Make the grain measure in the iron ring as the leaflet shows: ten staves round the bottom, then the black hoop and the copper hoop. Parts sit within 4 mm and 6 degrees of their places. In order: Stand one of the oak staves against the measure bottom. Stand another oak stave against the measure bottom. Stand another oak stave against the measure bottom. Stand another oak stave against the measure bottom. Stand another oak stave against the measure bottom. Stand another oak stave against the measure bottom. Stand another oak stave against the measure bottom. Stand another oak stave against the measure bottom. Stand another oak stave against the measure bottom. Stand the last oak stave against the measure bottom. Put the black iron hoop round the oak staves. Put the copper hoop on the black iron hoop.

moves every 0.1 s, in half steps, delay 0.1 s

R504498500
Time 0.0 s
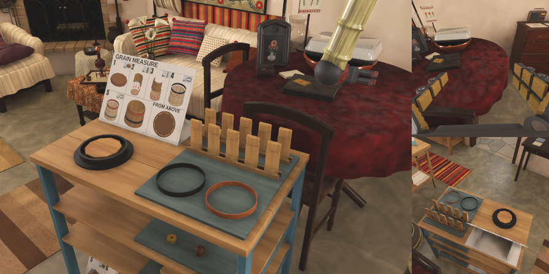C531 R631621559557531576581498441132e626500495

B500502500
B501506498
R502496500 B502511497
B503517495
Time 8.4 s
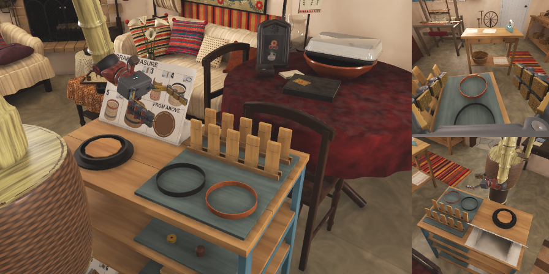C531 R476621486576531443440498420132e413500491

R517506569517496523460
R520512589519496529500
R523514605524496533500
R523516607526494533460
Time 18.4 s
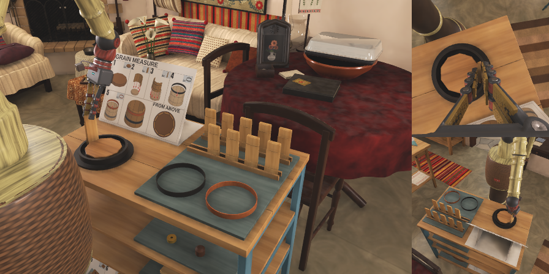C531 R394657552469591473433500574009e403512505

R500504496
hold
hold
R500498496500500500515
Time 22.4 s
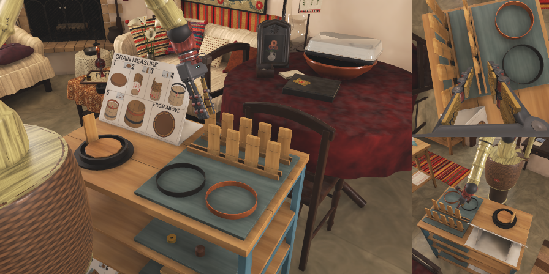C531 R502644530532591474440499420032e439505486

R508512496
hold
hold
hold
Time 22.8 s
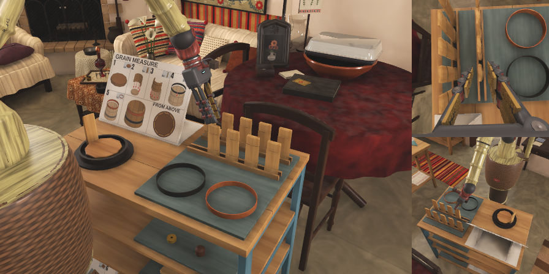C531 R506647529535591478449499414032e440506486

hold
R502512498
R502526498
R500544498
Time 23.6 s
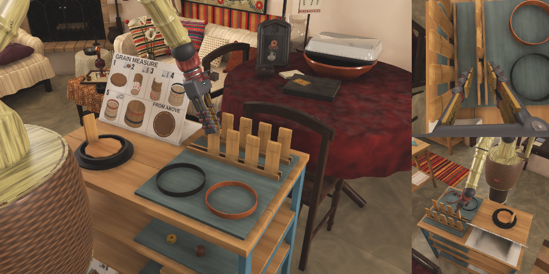C531 R507657530535591479449499414030e442513488

hold
R500496498
R500496498500500500480
hold
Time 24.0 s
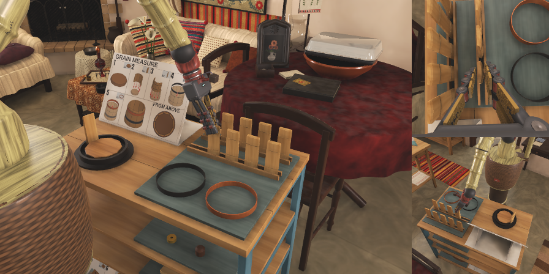C531 R506658530535591479450499414019e443514489

hold
hold
hold
hold
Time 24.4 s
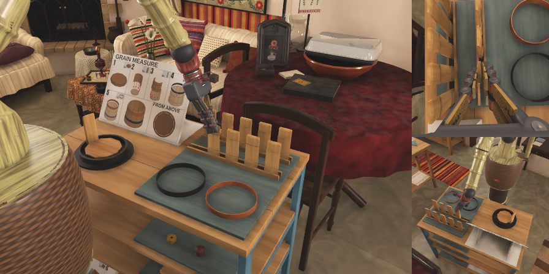C531 R506658530535591479449499414009e443514489

R500494496
R500476496
R496454498
R478430499502506498500
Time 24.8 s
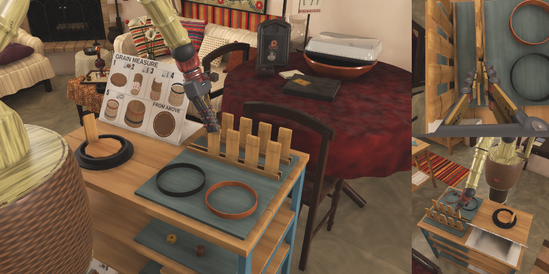C531 R506656530535591479450499414009e442513488

R454424498502512498500
R422440498502520498500
R396466499502526500500
R382488499502530500500
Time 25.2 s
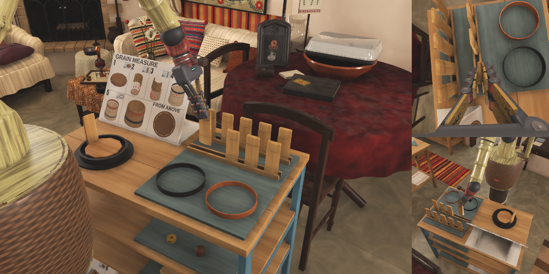C531 R496643529534591477442502419009e436502485

R380496501502532500500
R380500499502532500500
R382500499502532500500
R380500497502530498500
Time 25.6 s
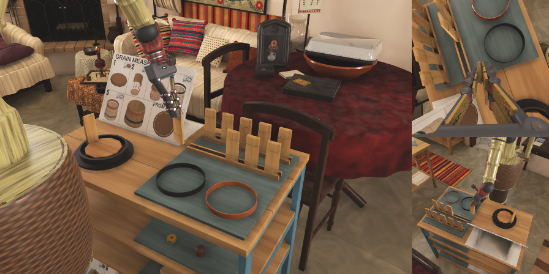C531 R472643530531591472426504433009e424498487

R380500497502530498500
R380500497502532498500
R382500499504532500500
R382500497502532500500
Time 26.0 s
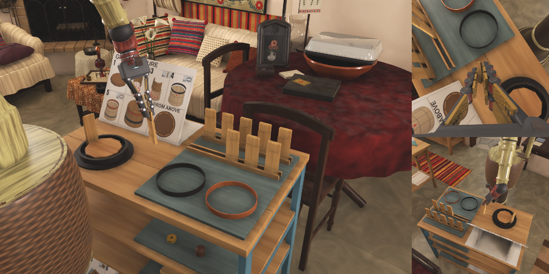C531 R448643530527591468414508450009e412496490

R382500497502532500500
R380500497502532498500
R380500497502532498500
R380500497502530498500
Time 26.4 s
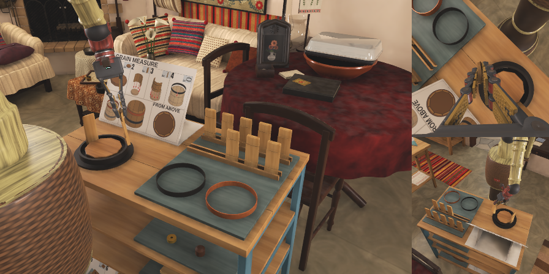C531 R425643530522591464405511469009e401496492

R380500499500530500500
R380500501500532500500
R382502503500532498500
R384506509502532498500
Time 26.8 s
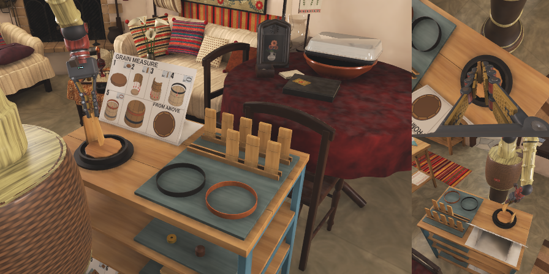C531 R401644531516590460401513489009e390496494

R391512521502532498500
R418520538500532498500
R452526550500530498500
R484522547500526500500
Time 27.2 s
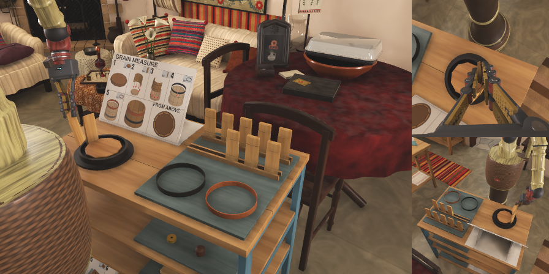C531 R382647536511590457402517510009e380501498

R503514532500518500500
R507506512502510500500
Re501510518
hold
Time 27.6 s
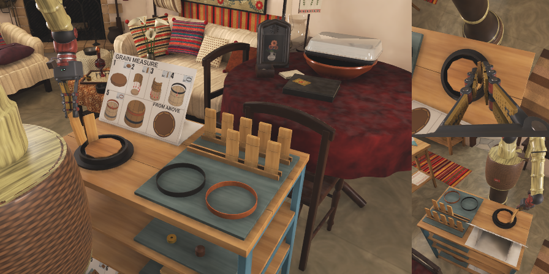C531 R381650542506590456404517521009e381508503

hold
hold
hold
hold
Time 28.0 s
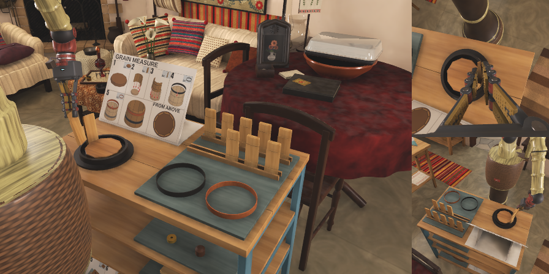C531 R381650542507590457404517521009e381507503

R502496498
R502496498
hold
hold
R506500502
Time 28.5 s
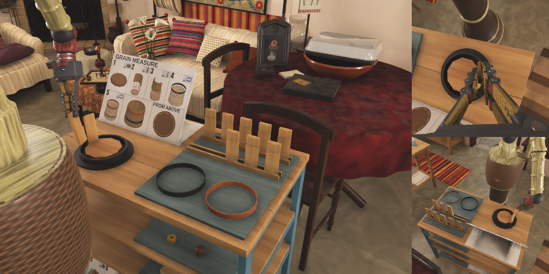C531 R381650543507590457404517521009e381507503

R510502504
R512508503
R508512504500498500500
R504512500
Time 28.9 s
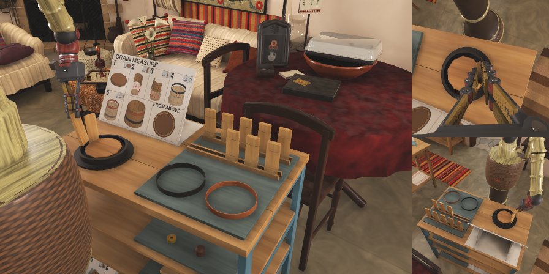C531 R383652544506590457404517521009e382509504

R500508498
R498502496502500502500
R500498496502500506500
R510496496503500514500
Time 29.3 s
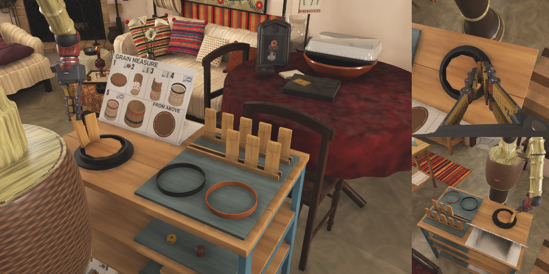C531 R383654544506590457403516520009e382511505

R522498493503500522500
R526504493505502522500
R522508493505502518500
R512514493502500510500
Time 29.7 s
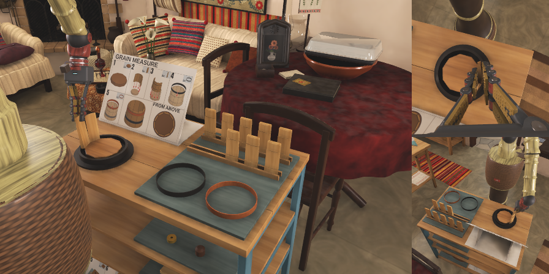C531 R387655543494591459402503521009e389509504

R506518496
R502516496
R502510496
R502502496
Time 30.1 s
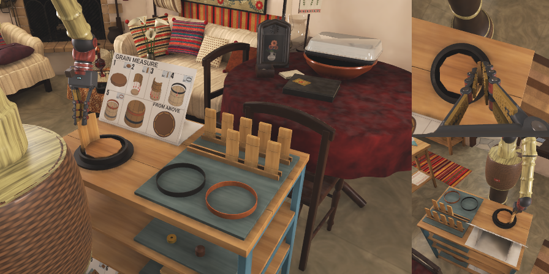C531 R388658543491591460402500521009e391512505

hold
hold
R500502496500500500515
hold
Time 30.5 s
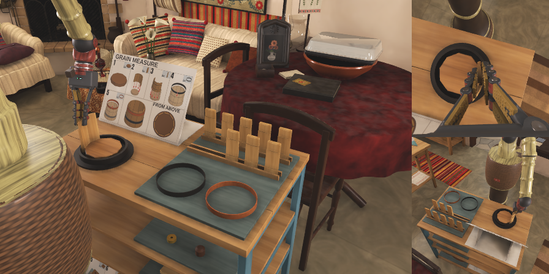C531 R388658543491591460402500521009e391512505

hold
hold
hold
hold
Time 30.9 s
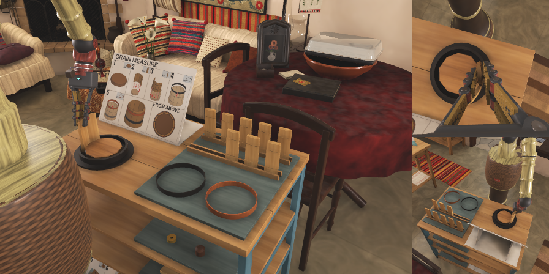C531 R388659543491591459402500521016e391512505

R502494498
hold
R502492496
R500476498
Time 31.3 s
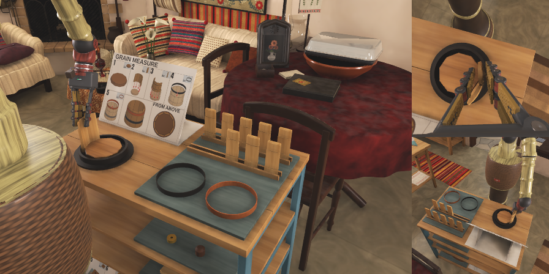C531 R388659543491591460402500521024e391512505

R502456498500498500508
R512432495500494500500
R528422491500490500500
R559434485500482500500
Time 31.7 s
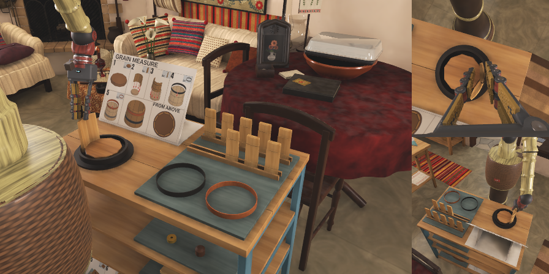C531 R389650543492591460402500518024e391507503

R589458482500476500500
R609480479498474500500
R613490481498472500500
R613496479500472498500
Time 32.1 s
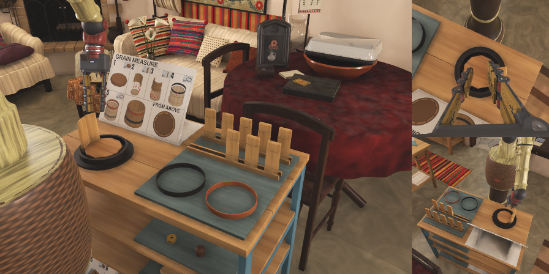C531 R407642540498591459400499503032e398501498

R613496479500472498500
R613496477500472498500
R613498477500472498500
R613498477500470498500
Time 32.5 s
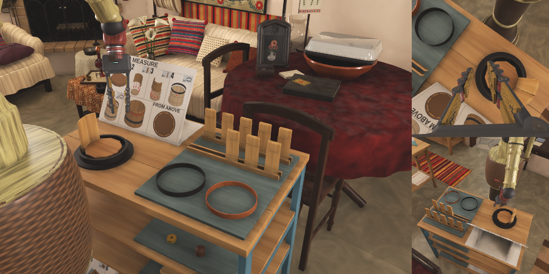C531 R429642536505591459401498484032e407500496

R613498479500470498500
R613498479500472496500
R613498477500472496500
R613498477500472498500
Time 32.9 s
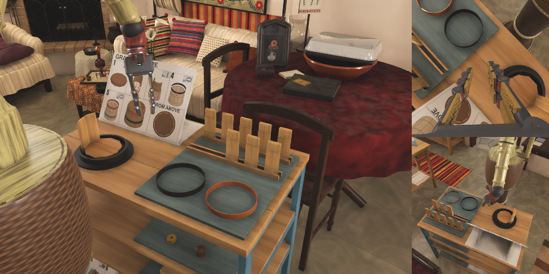C531 R451642532513591461406499465032e416500493

R613498477500472498500
R613498479500470498500
R613498481500470498500
R613496479500472498500
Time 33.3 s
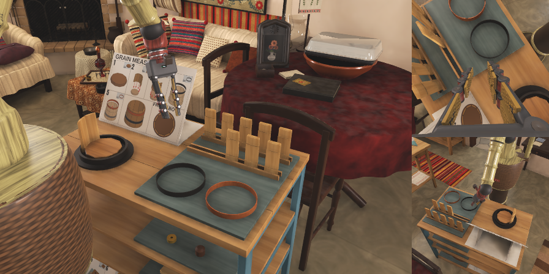C531 R474642528520591464415498447032e426501490

R613496479502472496500
R613496477502472496500
R613498479500470498500
R615500479500472498500
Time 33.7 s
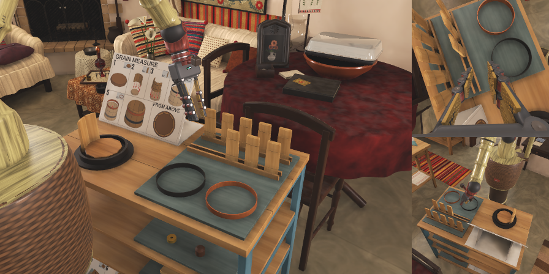C531 R496642525527591469426499432032e435502485

R611502479500472498500
R599508479502472498500
R581512482500472498500
R553516488500476498500
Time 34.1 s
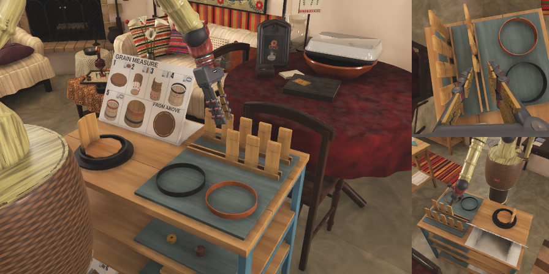C531 R517644521532591475441499419032e445505481

R528516495500484498500
R508510500502492498500
R500502500502496498500
hold
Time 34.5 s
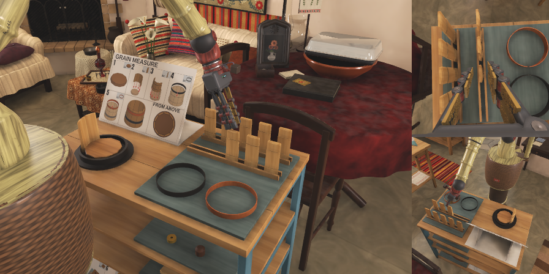C531 R523647520535591478449499414032e449508480

hold
hold
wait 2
R496496500
R494496498
